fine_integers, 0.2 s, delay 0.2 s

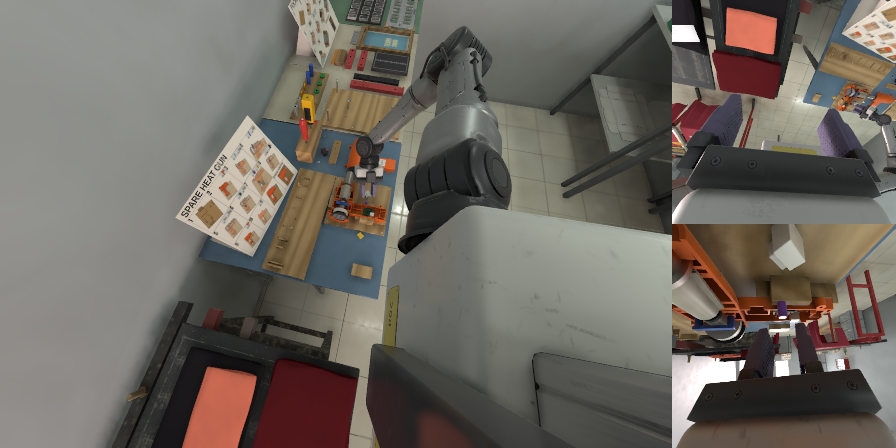R 123 -493 955, -14 61 -78, -96 -27 -3, 29. L 454 118 1521, 0 0 -100, 0 -100 0, 94. Base. Head -80 69. Camera 170 -55 1710, 6 -36 -93, -98 -17 0
12349,-49340,95511,-20906,15739,7074,2894,45386,11817,152059,31410,0,-3,9400,0,0,0,-13955,11985

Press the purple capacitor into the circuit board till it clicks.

12602,-49086,95656,-24033,14911,4220,4494,45385,11846,152077,31417,1,-3,9400,-5,-5,3,-13941,11985
